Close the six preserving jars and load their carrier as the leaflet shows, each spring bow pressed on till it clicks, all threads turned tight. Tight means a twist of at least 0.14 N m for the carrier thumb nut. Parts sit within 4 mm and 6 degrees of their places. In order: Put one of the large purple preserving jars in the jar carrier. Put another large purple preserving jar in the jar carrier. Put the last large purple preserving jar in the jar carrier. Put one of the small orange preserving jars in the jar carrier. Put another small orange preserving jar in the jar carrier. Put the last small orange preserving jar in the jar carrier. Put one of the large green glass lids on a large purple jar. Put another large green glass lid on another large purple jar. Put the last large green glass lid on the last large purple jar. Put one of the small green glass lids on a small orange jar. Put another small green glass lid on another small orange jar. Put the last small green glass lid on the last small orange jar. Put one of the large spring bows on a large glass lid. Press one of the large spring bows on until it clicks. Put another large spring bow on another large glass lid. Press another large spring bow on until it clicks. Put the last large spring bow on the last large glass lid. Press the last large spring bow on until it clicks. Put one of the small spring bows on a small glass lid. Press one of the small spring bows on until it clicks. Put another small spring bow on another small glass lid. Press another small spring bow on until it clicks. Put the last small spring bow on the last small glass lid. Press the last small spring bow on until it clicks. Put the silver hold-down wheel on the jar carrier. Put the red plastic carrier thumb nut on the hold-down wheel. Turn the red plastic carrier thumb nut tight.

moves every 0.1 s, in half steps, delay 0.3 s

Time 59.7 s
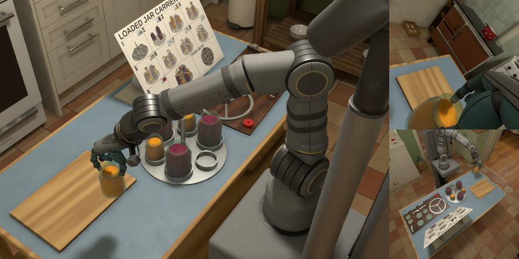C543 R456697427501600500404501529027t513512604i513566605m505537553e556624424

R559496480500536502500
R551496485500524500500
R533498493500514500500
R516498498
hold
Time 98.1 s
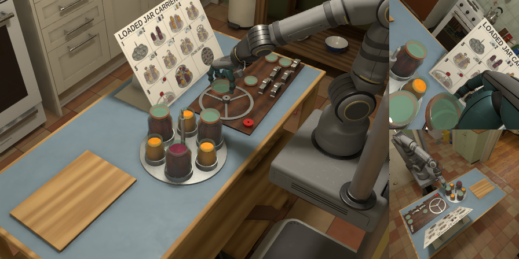C543 R521703509500600501422500562037t512504605i513572605m505537553e615624485

R408524383500486500500
R418552397500486500500
R434578414500488502500
R454586441498490502500
R473582462
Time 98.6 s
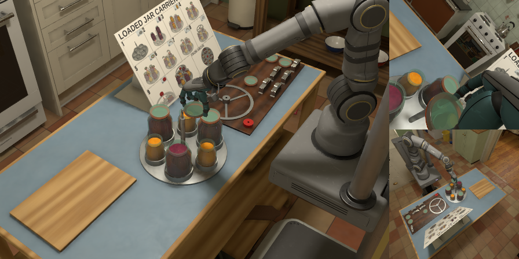C543 R504704488500600500417500556037t512504605i513571605m505537553e597624481

R488556482
R497532493
hold
hold
hold
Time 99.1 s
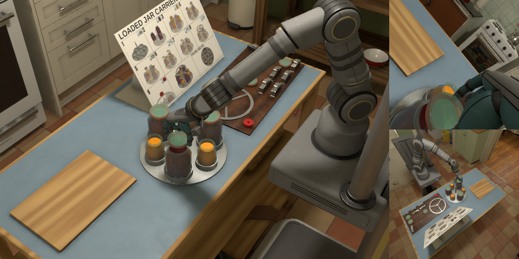C543 R493719473500600500414500550037t512504605i513571605m505537553e581629477

R500498502
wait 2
R499502504
R499508504502500500500
R499516504
R499518504
R499514504
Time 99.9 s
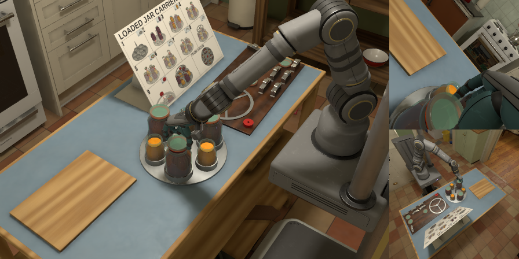C543 R493721473500600500414500550037t512504605i513571605m505537553e580629477

hold
hold
hold
hold
hold
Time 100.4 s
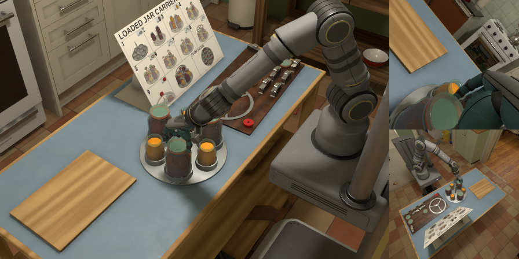C543 R493724473500600501414500550037t512504605i513571605m505537553e579630476

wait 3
R499498504500498500500t500507500i500494500
R499496504t500501500i500499500
Rt500499500i500501500
R501492504t500499500i500501500
R503474507500502500500t500498500i500502500
R508448515500504500500t500498500i500503500
R519420533498508500500t500494500i500508500m500500503
R532406555498514500500t500496500m500500505
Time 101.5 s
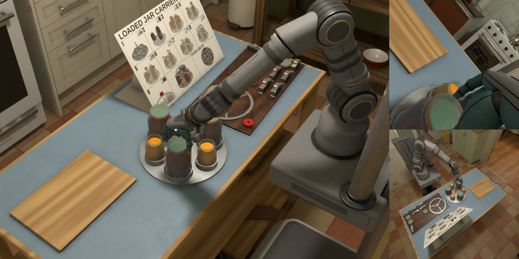C543 R493723474500600501413500550040t512502605i512573605m505537553e579630476

R549414582500520500500t500498500i500504500m500499506
R562436604500526500500m500500505
R571462620500528500500m500500504
R576480628500530498500
R578492631500532498500
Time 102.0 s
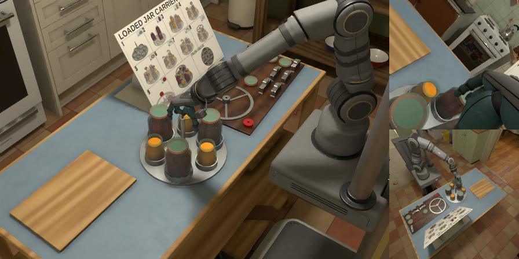C543 R498708482500600500417499556049t512497605i512581605m505536559e589626480

R578496631500532498500m500500501
R578498631500532500500
R578500631500532500500
R578500633500532500500
R578500631500532500500
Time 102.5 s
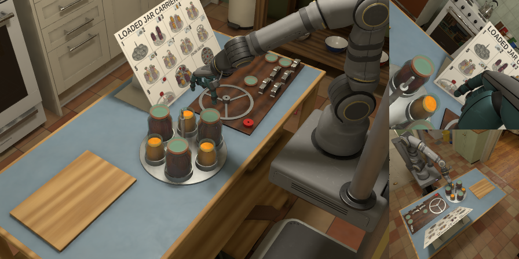C543 R512705507500600500431500572048t512498605i512581605m505536562e602624483

R578500633500532500500
R578500631500532500500
R578500633502534500500
R578504631502534498500
R576516628502532498500
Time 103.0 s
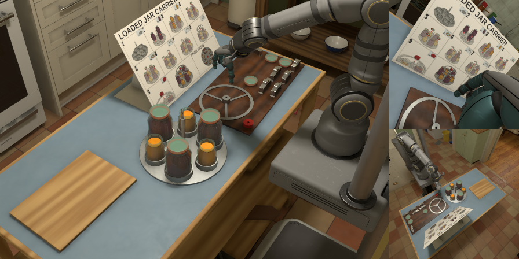C543 R527705532499600500448500585048t512498605i512581605m505536562e609624484

R573536624500530498500
R566562613500528500500
R558586601500524500500
R550608586502520500500e397520543
R542620575502518500500
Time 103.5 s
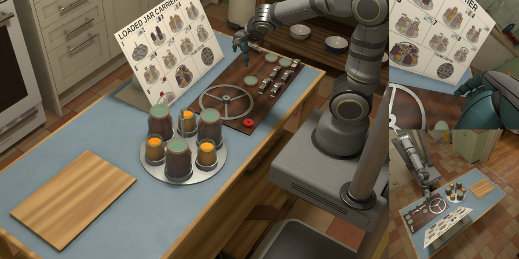C543 R542708557500600500467500594048t512498605i512581605m505536562e605624486

R537624564502516500500
R532618557502514500500
R528602546500510500500
R521580535500508500500
R513550522
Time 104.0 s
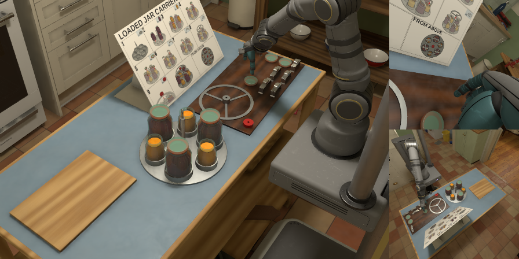C543 R551729573500600500480500598048t512498605i512581605m505536562e586628495

R506526511
hold
R500502502
hold
hold
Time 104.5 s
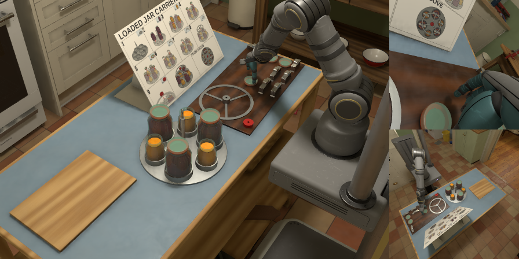C543 R554742579500600500485500599048t512498605i512581605m505536562e572637502

hold
hold
R500500500
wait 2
R500512498t500504500i500495500
R503524496
R503534496t500504500
R502532498i500498500
R502524498t501507500i501493500m500500498
Rt501500500i500499500m499500500
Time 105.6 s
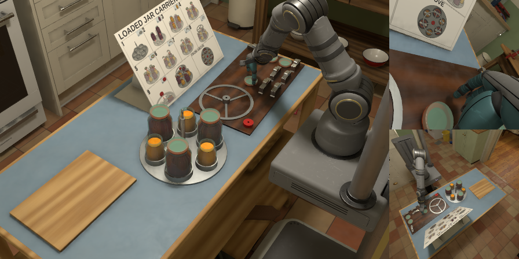C543 R554744578500600500484500599044t512500605i512577605m505536562e570638502

R500504500t500499500i500502500m500500501
Rm500500501
hold
hold
Rt500503500i500496500
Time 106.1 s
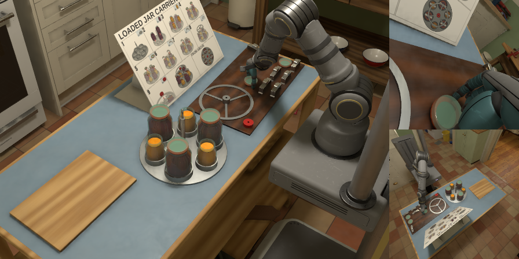C543 R555748578500600500485500599040t513503605i513575606m505536562e566641502

hold
Rt500503500i500496500
Rt500503500i500496500
Rt500503500i500496500
Ri500496500
Rt500503500i500495500
Rt500503500i500495500
Rt500503500i500495500
Rt500501500i500498500
Rt501505499i501494499m500500499
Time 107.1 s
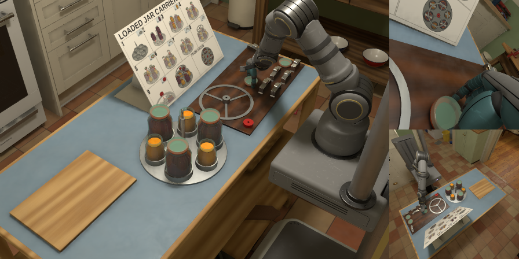C543 R555748578500600500485500599031t512508605i513568606m505536562e566641502

Rt501510499i501491498m500500497
R500490500t501511499i501490498
R500474500t501513499i501489498m500500497
R495448493m500500497
R487418480500496500500t500512499
R478396458500488500500m500500497
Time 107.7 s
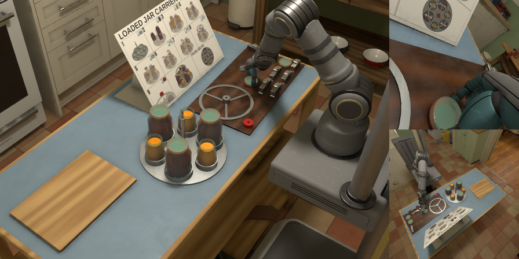C543 R555748578500600500485500599029t513509604i513564605m505537560e566641502

R471384437500480498500
R462392414500472500500
R451412394498466500500m500500498
R439440380498464500500
R426466372498466500500
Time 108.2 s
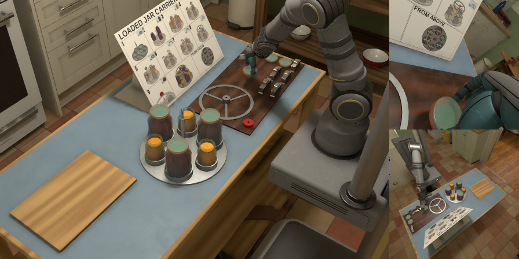C543 R551731571500600501478499598028t512509604i513564605m505537556e580631496

R413486374500474500500t501512499m500501498
R400496380500484500500
R388500393500494500500
R379500401498504500500
R374500411498512500500
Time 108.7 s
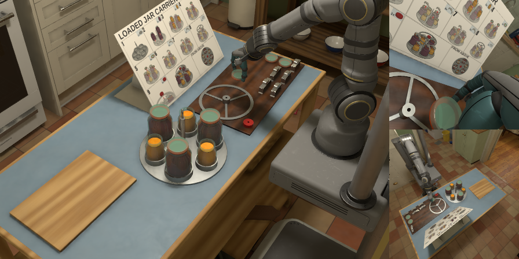C543 R538721548500600500458500591029t512509604i513564605m505537553e599624488

R369500414498516500500
R373504415500516500500
R378510411
R400522423500508502500
R431536443
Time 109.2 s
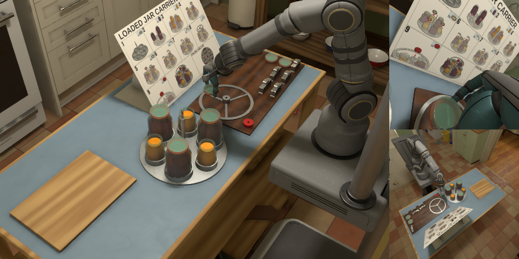C543 R514721530500600500462500593029t513509604i513564605m505538553e587626483

R464540468
R486528488
R496514497
hold
R500500502500498500500
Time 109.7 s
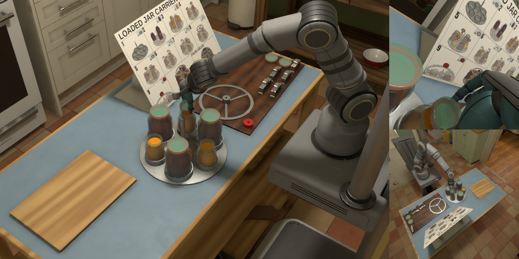C543 R499726517500600500467500594029t513509604i513564605m505538553e572633477

hold
hold
R501502504498500500500
R503506508
R503514508
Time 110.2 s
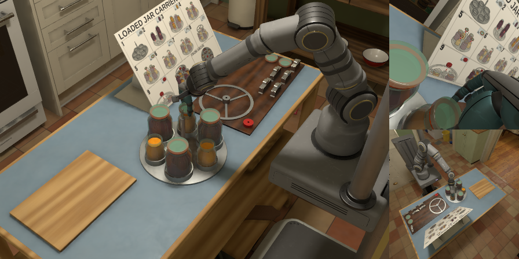C543 R498727517500600500466500594029t513509604i513564605m505538553e571634477

R503520507
R502518502
hold
hold
hold
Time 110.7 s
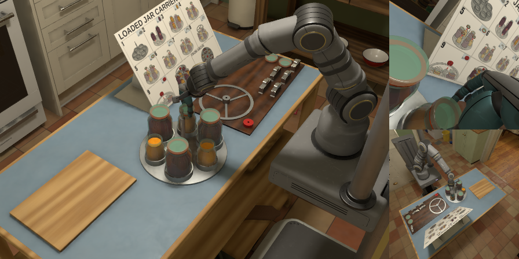C543 R498729518500600500466501594029t513509604i513564605m505538553e570635477

R502500502500498498500t501509499i501492499
R500498502t500503500i500497500
Rt500499500i500501500
R502494502500502500500t500499500i500501500
R505476507t500498500i500502500
R514456518t500498500i500502500
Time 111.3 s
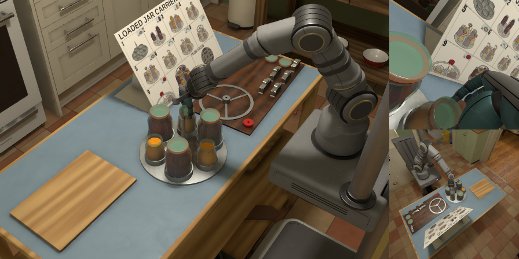C543 R498730518501600500466501594029t513509604i513565605m505538553e569635477

R540454544500504500500t500495500i500507500m500500502
R568464571500506500500i500508500m500499505
R592480590500510500500t500498500m500498506
R607490599500510500500m500499506
R613496599500510500500m500500505
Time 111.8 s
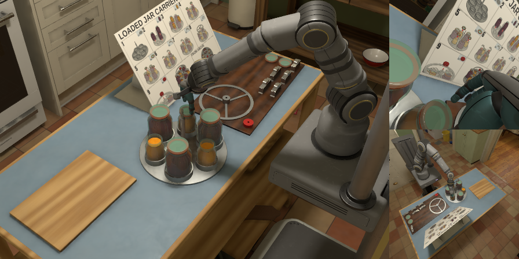C543 R499726519501600500466500594033t513506604i513568605m505538553e573633478

R617500598500510500500
R617500596500510500500
R615500596500512500500
R613500599500512500500m500500501
R610500603500512500500
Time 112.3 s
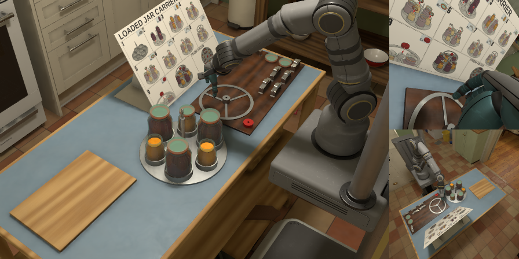C543 R520723538500600500472500596039t513503604i513575605m505536561e584628484

R605500610500510498500
R601500614500510498500
R594500619500510498500
R587500624500510500500
R582500627502510500500
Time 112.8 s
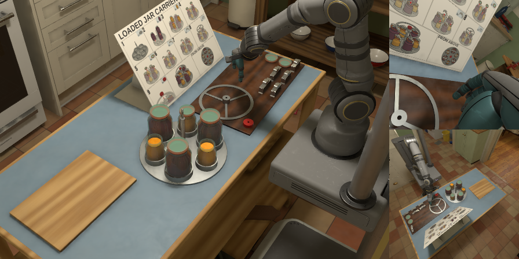C543 R541723557500600499480500598039t513504604i513575605m505536562e591626489

R578500631502510500500
R578504633502510500500
R576512632500510500500
R572530628500508500500
R569550621500508500500
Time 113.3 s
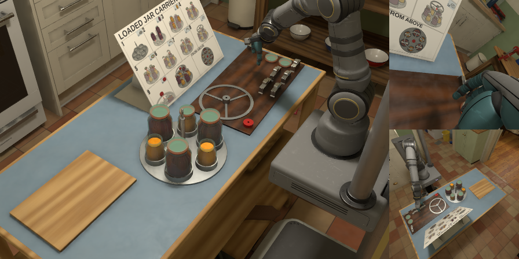C543 R558723581500600500486501599039t513504604i513575605m505536562e588628499

R562574604502508500500
R552588586
R539588562502506500500
R530574543
R517548523
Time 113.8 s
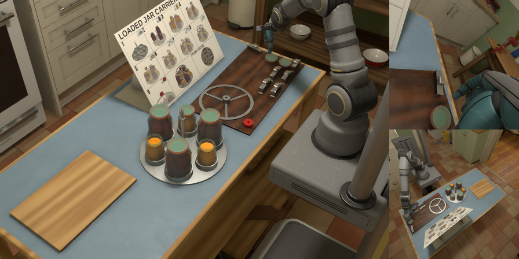C543 R572729605501600499492501600039t513504604i513575605m505536562e590636518

hold
R503508505
hold
hold
hold
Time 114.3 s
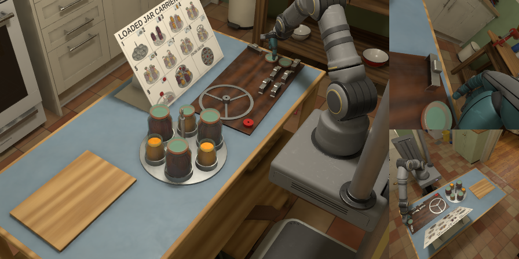C543 R577743614500600500495500600039t513504604i513575605m505536562e590645529

R498512498
R498522498
R498530498
R498528500
R498520500
hold
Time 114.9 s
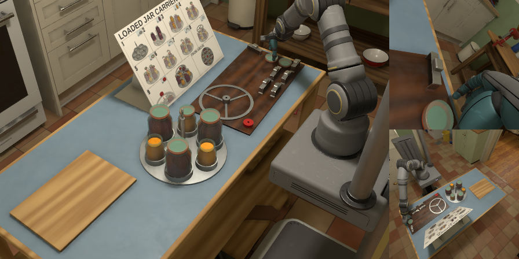C543 R578744614500600500495500600039t513504604i513575605m505536562e590646529

R500504500
hold
hold
hold
Rt500504500i500494500
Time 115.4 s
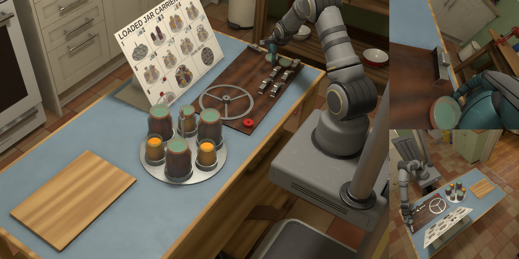C543 R577748614500600500495500600039t513504604i513575605m505536562e589648531

hold
Rt500504500i500494500
Rt500504500i500495500
Ri500495500
Rt500504500i500495500
Rt500501500i500498500
Rt500506500i500494500m500500498
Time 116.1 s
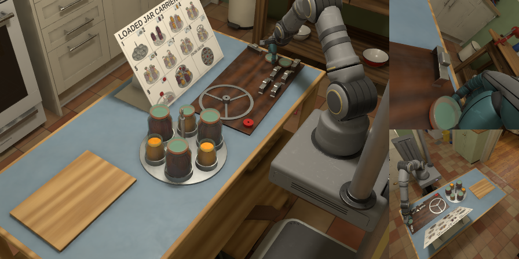C543 R577748614500600500495500600030t513508604i513567605m505536562e589648531

Rt501510499i501490499m500500497
Rt501511499
R500492500t501513499i501488498m500500497
R500476498m500500497
R495448491500498502500
R489420478500496502500m500500497
R481396461500492500500
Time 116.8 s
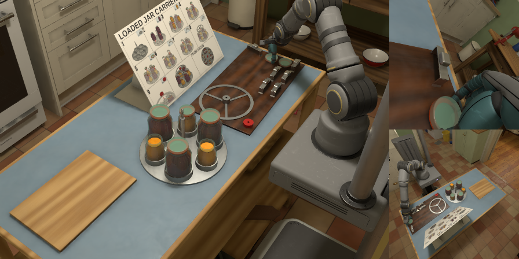C543 R577748614500600500495500600028t513510605i513565605m505536559e589648531

R474382446500490500500
R464380430500486500500m500500498
R452392414500484500500
R440416398498480500500
R428446386498476500500m500501499
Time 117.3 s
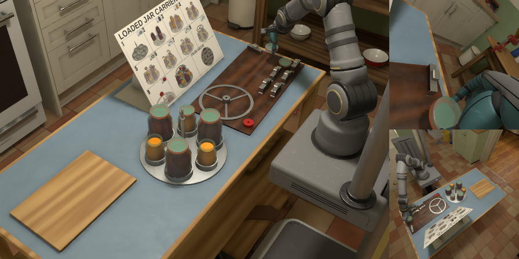C543 R575731608500600500491500600028t513510605i513565605m505536555e592639522

R421476377498474500500
R415498374500474500500
R416510372500474500500
R413514374500474500500
R414514372498472500500
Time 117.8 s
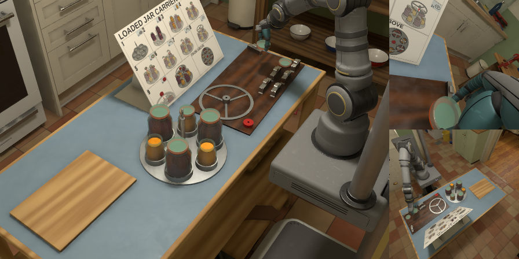C543 R562718588500600500477500597029t513510605i513565605m505537553e595628504

R416512372498472500500
R418506371498472500500
R422502369498474500500
R427498366500474500500
R433494365500474502500
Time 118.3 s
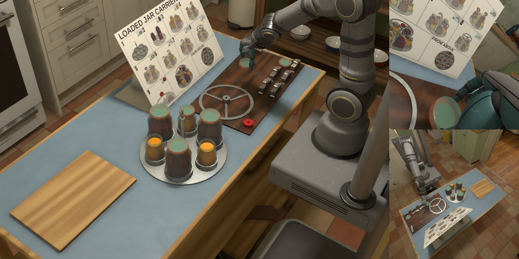C543 R546720563500600501459500591029t513510605i513565605m505537553e597625492

R439490362500474502500
R444486360498474502500
R448482357498474500500
R452480358498472500500
R452480358498474500500
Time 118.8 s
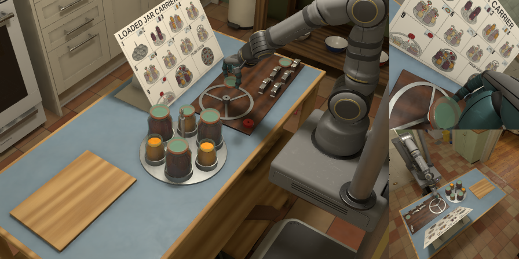C543 R532719536500600501444499583029t513510605i513565605m505537553e602624486

R454480358500472500500
R452484358500474500500
R452492358500474500500
R453512366498474500500
R457540382498478500500
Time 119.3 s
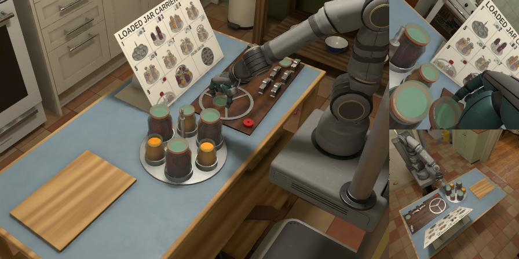C543 R523715508500600501430499571029t513510605i513565605m505537553e607624482

R467560410498482500500
R476568440498488500500
R487558468
R494536487t500512498m500500499
hold
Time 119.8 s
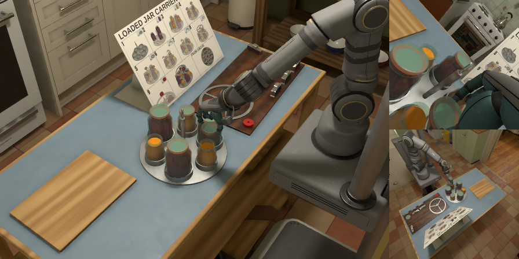C543 R515719486500600501421499561029t513510605i513565605m505537553e599624481

hold
hold
hold
hold
hold
R499498504
